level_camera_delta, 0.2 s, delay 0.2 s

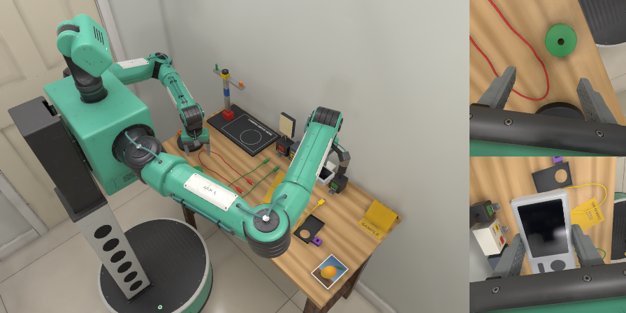R 230 851 727, 0 100 0, -75 0 -66, 57. L -203 1060 1021, 1 100 0, -100 1 -2, 78. Base. Camera 1158, -3 73 68, 100 4 0

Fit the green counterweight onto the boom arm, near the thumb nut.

R500500500500500500490 L486552466499503500500 B500500500
